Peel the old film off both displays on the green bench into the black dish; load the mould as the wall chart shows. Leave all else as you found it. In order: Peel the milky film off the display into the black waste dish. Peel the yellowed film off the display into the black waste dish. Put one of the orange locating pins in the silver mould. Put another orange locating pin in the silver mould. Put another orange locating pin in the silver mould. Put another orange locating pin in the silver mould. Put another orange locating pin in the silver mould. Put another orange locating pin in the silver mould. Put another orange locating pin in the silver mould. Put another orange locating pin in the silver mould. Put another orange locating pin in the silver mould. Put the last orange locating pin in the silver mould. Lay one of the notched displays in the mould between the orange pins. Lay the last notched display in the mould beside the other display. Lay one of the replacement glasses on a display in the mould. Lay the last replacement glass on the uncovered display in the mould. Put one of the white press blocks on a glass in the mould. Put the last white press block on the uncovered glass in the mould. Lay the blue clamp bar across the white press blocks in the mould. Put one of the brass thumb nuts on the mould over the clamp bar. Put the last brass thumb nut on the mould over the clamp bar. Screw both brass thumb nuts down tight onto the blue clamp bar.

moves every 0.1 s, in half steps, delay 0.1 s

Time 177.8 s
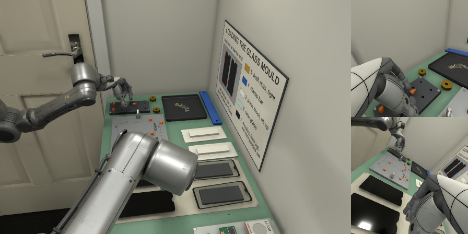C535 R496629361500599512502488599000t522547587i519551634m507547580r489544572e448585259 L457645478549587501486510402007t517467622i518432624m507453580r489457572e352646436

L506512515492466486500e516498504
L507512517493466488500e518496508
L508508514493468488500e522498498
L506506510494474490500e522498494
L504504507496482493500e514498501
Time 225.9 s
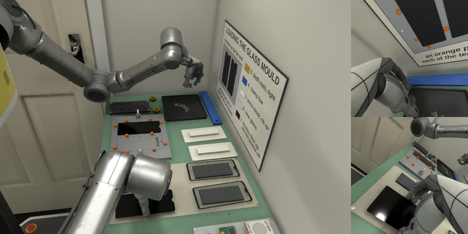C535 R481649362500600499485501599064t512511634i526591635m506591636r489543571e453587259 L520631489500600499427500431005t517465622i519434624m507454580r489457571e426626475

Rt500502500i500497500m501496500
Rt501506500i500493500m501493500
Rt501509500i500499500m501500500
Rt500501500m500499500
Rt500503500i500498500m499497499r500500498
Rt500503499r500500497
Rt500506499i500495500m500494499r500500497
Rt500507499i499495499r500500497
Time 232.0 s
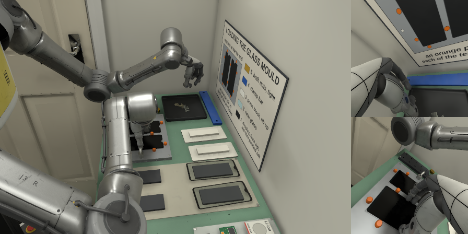C535 R471648423500600499486501599060t512513634i526590636m507590635r489544566e472605312 L520631489500600499427500431005t517465622i519434624m507454580r489457571e426626475

Rt499494500i500505500m500505500r500499506
Rm500503500
Rr500500502
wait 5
R497496499
R497494499m499500500
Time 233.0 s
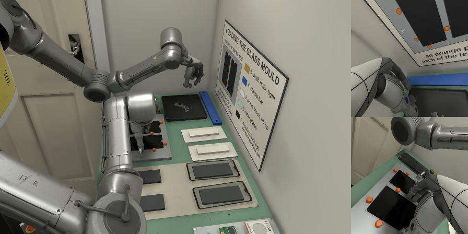C535 R471648423500600499486501599071t511507634i526595636m507595635r489543571e472605312 L520631489500600499427500431005t517465622i519434624m507454580r489457571e426626475

R497484499
R498470497m500499500
R502446496
R510428494
R539442479
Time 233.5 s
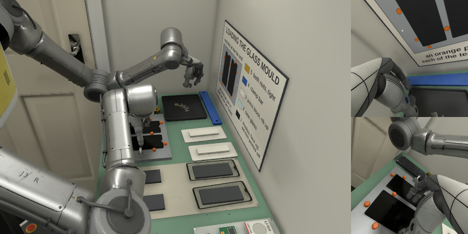C535 R472638422500600499486501599071t511507634i526595636m507594635r489543571e475599312 L520631489500600499427500431005t517465622i519434624m507454580r489457571e426626475

R571468463
R591492453
R596502450
R597506452500502500500
R595506453
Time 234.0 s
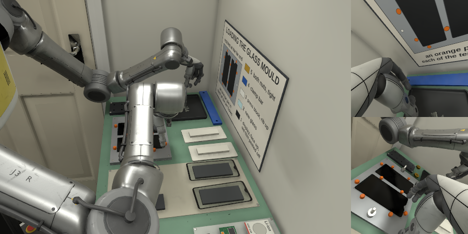C535 R495635411500600499486501599071t511507634i526595636m507594635r489543571e478590303 L520631489500600499427500431005t517465622i519434624m507454580r489457571e426626475

R595506453
R596506450
R596506450
R593508452
R584516457
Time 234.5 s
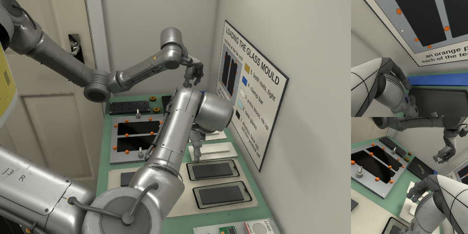C535 R520637398499600499487501599071t511507634i526595636m507594635r489543571e480585301 L520631489500600499427500431005t517465622i519434624m507454580r489457571e426626475

R572526464
R542532477
R515532491
R501520497
hold
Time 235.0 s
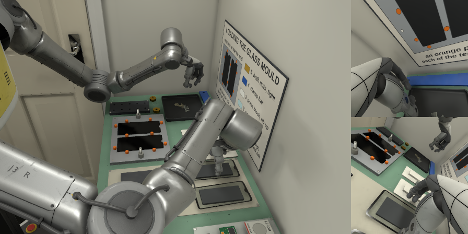C535 R531645393500600499487501599071t511507634i526595636m507594635r489543571e480586304 L520631489500600499427500431005t517465622i519434624m507454580r489457571e426626475

hold
hold
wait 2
R497508499t500503500i500497500m500497500
R497516499t500503500i500499500m500498500
R497518499t500508500i500497500m500496500r500500497
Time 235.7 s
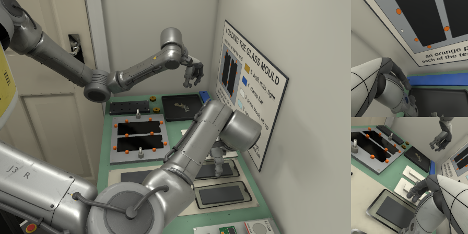C535 R531646393500600499487501599068t512509634i526593636m507592635r489543571e480587304 L520631489500600499427500431005t517465622i519434624m507454580r489457571e426626475

R497512499t500501500m500499500r501500500
R497510499t500503500i500498500m500498500r500500501
R499508498t500498500m500501500
hold
hold
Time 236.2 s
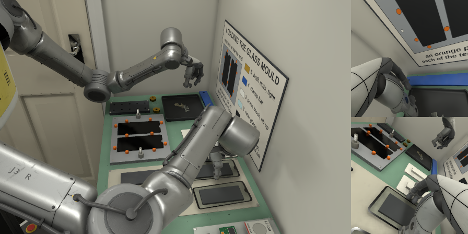C535 R531649393500600499487501599062t512512634i526591636m507591635r489544571e479589305 L520631489500600499427500431005t517465622i519434624m507454580r489457571e426626475

Rt500501500
Rt501504500
hold
Rt501504500
R497500499t501504500
Rt501504500
hold
Rt501504500
Rt500502500i500498500m500498500
Rt500507499i500496500m500496500r500500498
Rt500507499r500500497
Rt500508499r500500497
Rt500509499i499496500m500496499r500500497
Rt501510499i499495500m500495499r500500497
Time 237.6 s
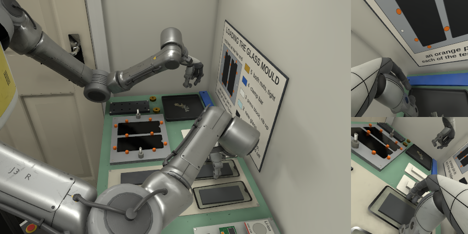C535 R531649393500600499487501599058t513516634i526590636m507591635r489544568e479589305 L520631489500600499427500431005t517465622i519434624m507454580r489457571e426626475

Rt501510499r500500497
R497498499
R497492499t500510499r500501497
R498478501
R498456501
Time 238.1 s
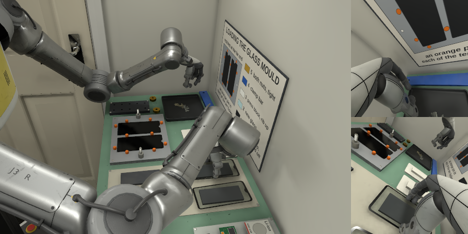C535 R531648393500600499487501599054t513518634i525587636m507590635r489544564e480588304 L520631489500600499427500431005t517465622i519434624m507454580r489457571e426626475

R492438502t500508499r500501498
R473432518
R451440536
R428464554t500508499r500501499
R414486567
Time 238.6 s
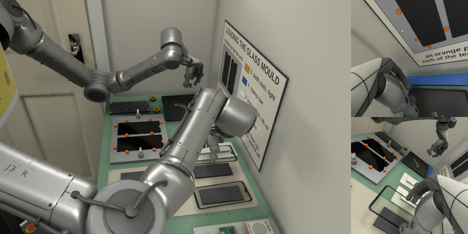C535 R524634398500600499487501599054t513518634i525587636m507590635r489546561e481584303 L520631489500600499427500431005t517465622i519434624m507454580r489457571e426626475

R407496571
R407498571
R407498571
R406500569500498500500
R408500568
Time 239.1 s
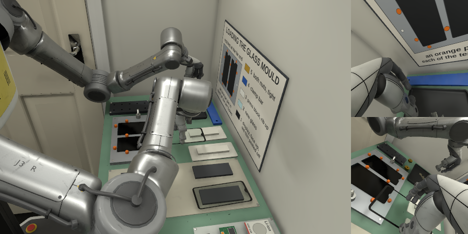C535 R503633416500600498487502599054t513518634i525587636m507590635r489546561e481588309 L520631489500600499427500431005t517465622i519434624m507454580r489457571e426626475

R407500571
R407498571503498501500
R408498568
R414504563
R422512558
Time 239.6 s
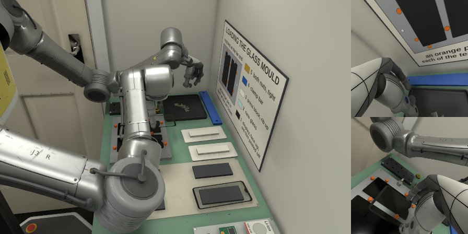C535 R477633437500600499485501599054t513518634i525588636m507590635r489546561e478595328 L520631489500600499427500431005t517465622i519434624m507454580r489457571e426626475

R448534538
R476552514
R494550501
R500534496
R498514497
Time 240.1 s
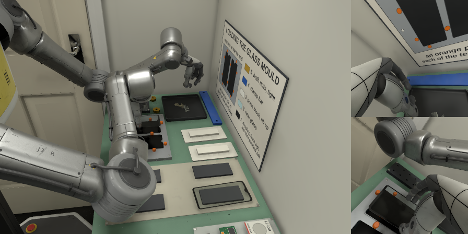C535 R468644444500600499485501599054t513518634i525588636m507590635r489546561e474602333 L520631489500600499427500431005t517465622i519434624m507454580r489457571e426626475

hold
R499498498
hold
hold
R499502498
R499506498
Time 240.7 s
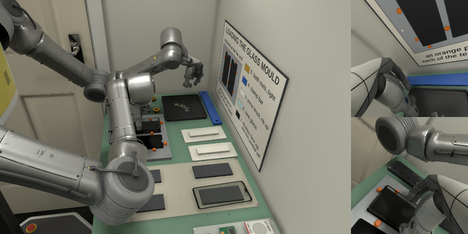C535 R468645444500600499485501599054t513518634i525588636m507590635r489546561e474603333 L520631489500600499427500431005t517465622i519434624m507454580r489457571e426626475

R499506498
R498506497
R498506497
R499506498
R499504498
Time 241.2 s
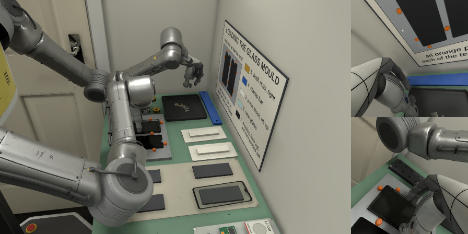C535 R468647444500600499485501599054t513518634i525588636m507590635r489546561e473604332 L520631489500600499427500431005t517465622i519434624m507454580r489457571e426626475

hold
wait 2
Rt500508499
Rt500503500i500501500m500498500r500499502
Rt499495500i500504500m500502500r500499506
Rt498490500i501506500m500504500r500496508
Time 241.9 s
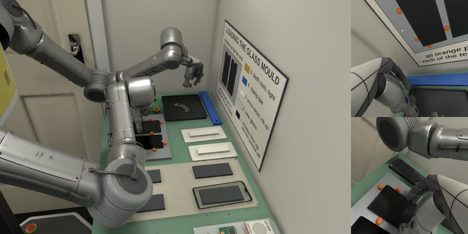C535 R468648444500600499485501599055t513518634i525589636m507590635r489545563e473604332 L520631489500600499427500431005t517465622i519434624m507454580r489457571e426626475

Rt498489500i501506500m500504500r500498508
Rm500503500
Rt500498500i500501500
Rm500502500
Rm500502500
hold
Rm500502500
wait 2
R497496499
R497492499
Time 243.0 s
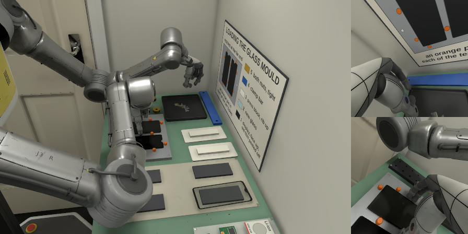C535 R468648444500600499485501599070t512508634i526594636m506594635r489543571e473604332 L520631489500600499427500431005t517465622i519434624m507454580r489457571e426626475

R497482499m501502500
R499468498
R501444495
R508432486
R530446461m500499500
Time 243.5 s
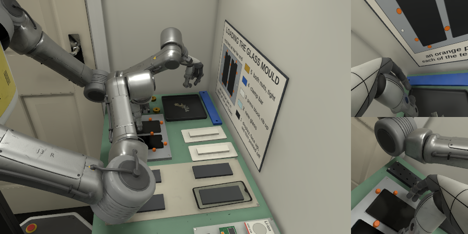C535 R469639443500600499485501599071t512508634i526594636m507596635r489543571e476599332 L520631489500600499427500431005t517465622i519434624m507454580r489457571e426626475

R556470437498498501500
R568490423
R571498421500498500500
R570504419
R570504419
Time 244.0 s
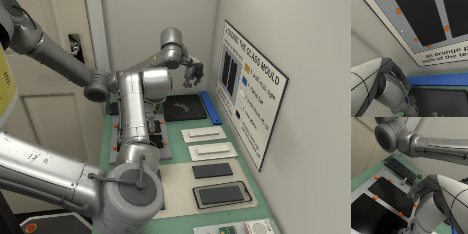C535 R484634426500600499484501599070t512508634i526594636m507595635r489543571e479592314 L520631489500600499427500431005t517465622i519434624m507454580r489457571e426626475

R570504422
R570504422498498501500
R570504419
R570504419500498500500
R570504422
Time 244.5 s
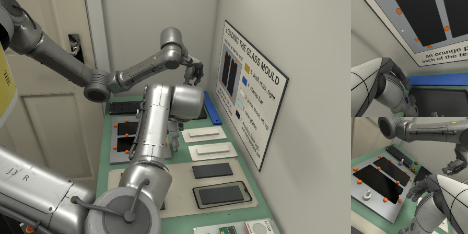C535 R503635405500600499483501599070t512508634i526594636m507595635r489543571e478587298 L520631489500600499427500431005t517465622i519434624m507454580r489457571e426626475

R570504422
R571504421
R570504422497498499500
R570502422e502478485
R568504423499498498500e503482489
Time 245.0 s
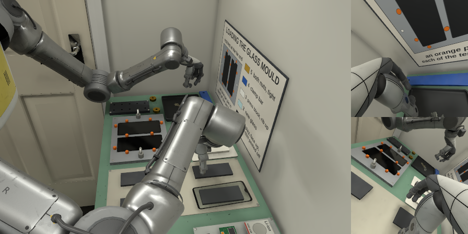C535 R522637384500600499482501598070t512508634i526594636m507595635r489543571e477582290 L520631489500600499427500431005t517465622i519434624m507454580r489457571e426626475

R560514429e503492498
R548526444
R529532467
R511532487
R499518498
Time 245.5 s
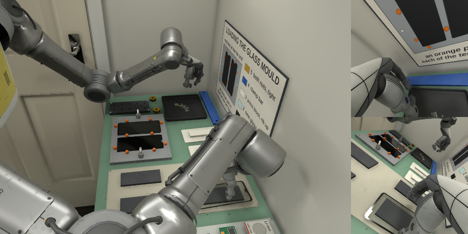C535 R535643370500600499481501598070t512508634i526594636m507595635r489543571e477583290 L520631489500600499427500431005t517465622i519434624m507454580r489457571e426626475

hold
R498498501500500500500
R498498501
hold
hold
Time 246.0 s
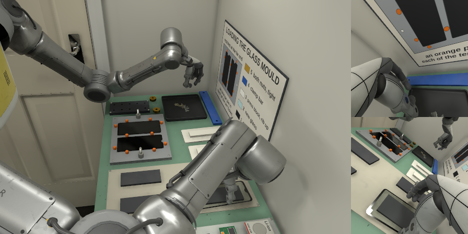C535 R535645370500600499481501598070t512508634i526594636m507595635r489543571e477584290 L520631489500600499427500431005t517465622i519434624m507454580r489457571e426626475

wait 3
R497508502t500501500i500499500m499498500
R497516502i499500500m499499500
R497518499t500506500i500498500m500497500r500500499
R499512498t500502500i500498500r500500501
R497508499t500502500r501500500
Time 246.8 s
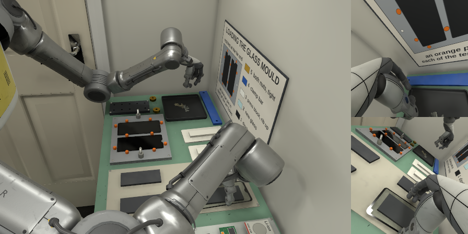C535 R535648370500600499481501598065t512511634i526593636m507593635r489543571e476585291 L520631489500600499427500431005t517465622i519434624m507454580r489457571e426626475

R496506500t500506500i500496500m500496500r500500498
R497504499t500499500i500499500m500499500r500501500
Rr500500501
Rm500501500
Rt500497500
Rt500501500i500499500
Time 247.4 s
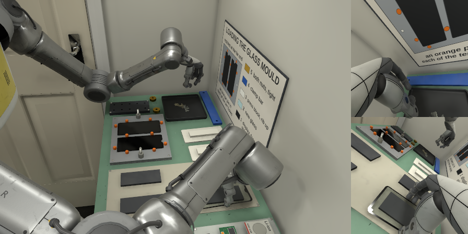C535 R535649370500600499481501598064t512511634i526591636m507591635r490543571e476586291 L520631489500600499427500431005t517465622i519434624m507454580r489457571e426626475

Rt501505500i500500499
Rt501509500
Rt500502500i500499500m500498500
Rt500504500i500496501m500496500r500500498
Rt500503499r500500497
Rt500506499i500495500m500495499r500500497
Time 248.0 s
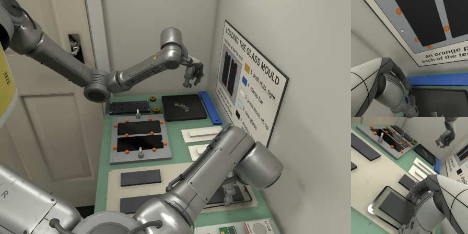C535 R535649370500600499481501598058t513515634i526589636m507590635r490543570e476586291 L520631489500600499427500431005t517465622i519434624m507454580r489457571e426626475

Rt500507499m500495499r500500497
Rt500508499i499495499m500495499r500500497
Rt500509499m500496500r500500497
Rt500508499r500500497
R497500502t500508499r500501497
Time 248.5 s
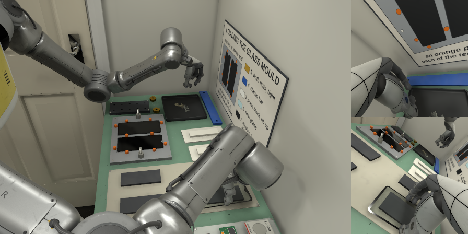C535 R535649370500600499481501598054t513516634i525586635m507588635r490543565e476586291 L520631489500600499427500431005t517465622i519434624m507454580r489457571e426626475

R497492502t500508499r500501497
R498480501t500508499
R497462499t500508499r499501498
R494446501t500508499
R482434513t500508499r500501499
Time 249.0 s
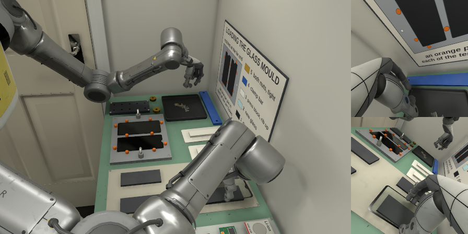C535 R535644370500600499481501598054t513517634i525586635m507588635r489545561e477584290 L520631489500600499427500431005t517465622i519434624m507454580r489457571e426626475

R467432527t500508499r500502499
R443454545t500508499e504484495
R423482559t500508499
R414498567500502500500t500508499
R415500569t500508499
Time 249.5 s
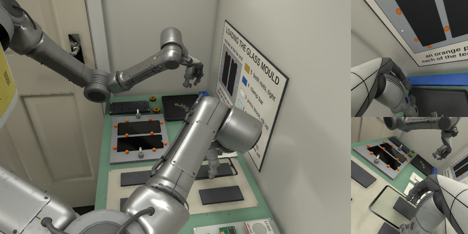C535 R520633383501600498482502598054t513517634i525586635m507588635r489547560e477580288 L520631489500600499427500431005t517465622i519434624m507454580r489457571e426626475

R414500567501502502500t500508499
R414498567501502502500t500508499
R414498567t500508499
R414498567502502499500t500508499
R414500567t500508499
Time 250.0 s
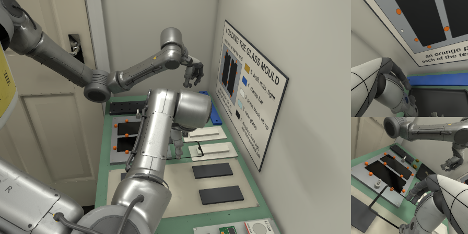C535 R498633401500600498483502599054t513517634i525586635m507588635r489547560e477586294 L520631489500600499427500431005t517465622i519434624m507454580r489457571e426626475

R414498567501502502500t500508499
R414498567501502502500t500508499
R418500565t500508499
R423508559t500508499
R435520550500502500500t500508499
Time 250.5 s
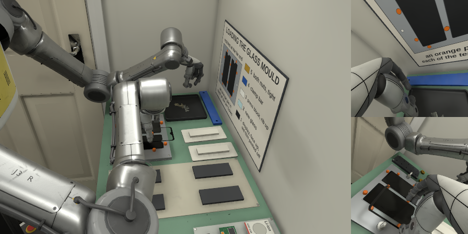C535 R476634419500600499485501599054t513517634i525586635m507588635r489547560e477594308 L520631489500600499427500431005t517465622i519434624m507454580r489457571e426626475

R459538529t500508499
R483552510t500508499
R497544499t500508499
R498530497t500508499
R499512498t500508499
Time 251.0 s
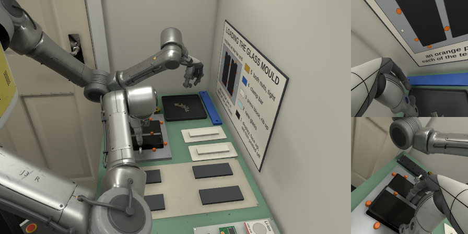C535 R471644423500600498486502599054t513517634i525586635m507588635r489547560e474601312 L520631489500600499427500431005t517465622i519434624m507454580r489457571e426626475

Rt500508499
Rt500508499
Rt500508499
Rt500508499
Rt500508499
Rt500508499
Rt500508499
Rt500508499
Rt500508499
Rt500508499
R499498498t500508499
R500500496t500508499
R500502496t500508499
R498504497t500508499
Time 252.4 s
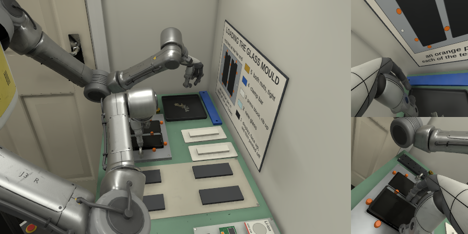C535 R471645422500600498486501599054t513517634i525586635m507588635r489547560e473602311 L520631489500600499427500431005t517465622i519434624m507454580r489457571e426626475

R499504498t500508499
R499504498t500508499
R497506499t500508499
R497506499t500508499
R497504499t500508499
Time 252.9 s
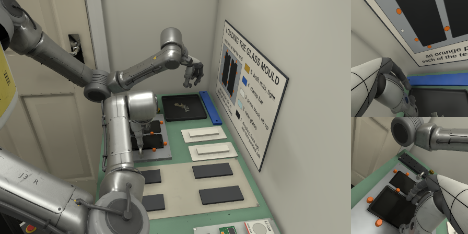C535 R471647422500600498486502599054t513517634i525586635m507588635r489547560e473603311 L520631489500600499427500431005t517465622i519434624m507454580r489457571e426626475

R499502498t500508499
Rt500508499
Rt500508499
Rt500508499i500497500
Rt500508499
Rt500506500i500498500m500496499r500499501
Rt499500500i500502500m500500499r500498504
Rt499493500i500506500m500504500r500497507
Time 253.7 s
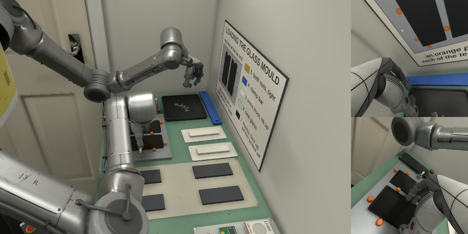C535 R471648422500600498486501599054t513517634i525586635m507588635r489546561e473603311 L520631489500600499427500431005t517465622i519434624m507454580r489457571e426626475

Rt499491500i500508500m500506500r500499506
Rr500499506
Rr500499505
hold
hold
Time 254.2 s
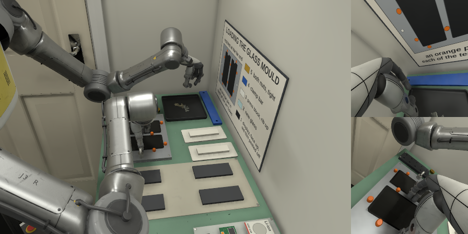C535 R471648422500600498486502599070t512508634i525594635m507594635r489543571e473603311 L520631489500600499427500431005t517465622i519434624m507454580r489457571e426626475

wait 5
R496496498
R496490498
R499482498
R499464498
R499444498502498499500
R516438504503496501500
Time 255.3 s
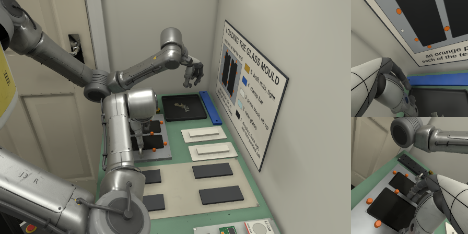C535 R471642422500600499486501599070t512508634i525594635m507594635r489543571e475600311 L520631489500600499427500431005t517465622i519434624m507454580r489457571e426626475

R547446512503496501500
R570466519503496501500
R579484523503496501500
R570494519
R549498513502498499500
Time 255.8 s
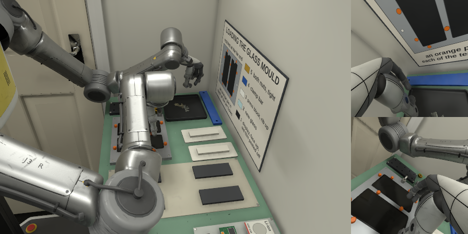C535 R486633427499600501482499598070t512508634i525594635m507594635r489543571e481590316 L520631489500600499427500431005t517465622i519434624m507454580r489457571e426626475

R525498506
R510498501
hold
hold
hold
Rt500499500m499499500
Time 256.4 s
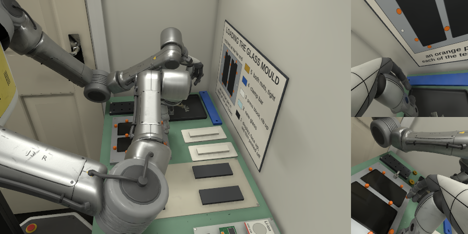C535 R492633428500600502481498598070t512508634i525594635m507594635r489543571e481589318 L520631489500600499427500431005t517465622i519434624m507454580r489457571e426626475

Rt499496501i498505501m499488498
Rt498489501i495512501m498465480
Rt498486500i494514500m499458460
Rt498488498i493511498m501470455
hold
hold
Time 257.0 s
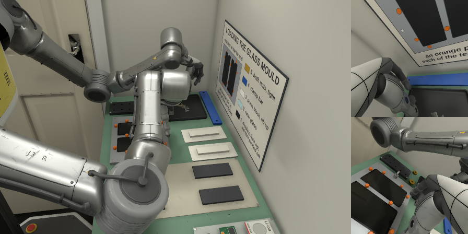C535 R492633428500600501481498598071t509492634i517610635m506548590r489543571e481589318 L520631489500600499427500431005t517465622i519434624m507454580r489457571e426626475

Rm500499494
Rt500499500i500503499m500500495
R505498501t501506501i500498500
R516500504t501510501i500495500
R533502508t502512501i500492500
